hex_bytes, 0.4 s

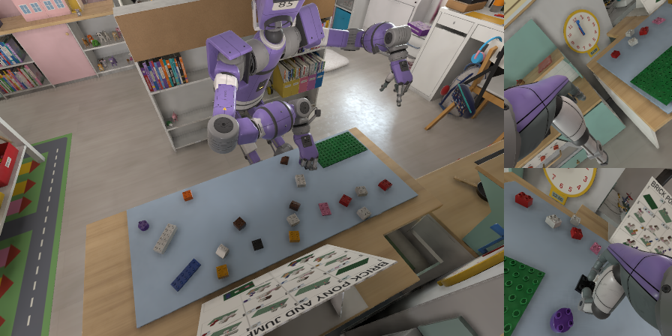R 176 699 582, 0 100 -1, 27 -1 -96, 8, tips 18 30 107, 18 61 108, 6 45 63, -10 43 56. L 551 591 856, 0 100 0, -26 0 97, 71, tips 15 12 123, 15 -104 124, 6 -44 74, -10 -41 66. Base. Camera 753, -4 77 64, 100 5 0

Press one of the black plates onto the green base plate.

C746577E77F9803710FFF800800800800800800800800800800800800800800800800800800422800800800800800800800800800800800800800800800
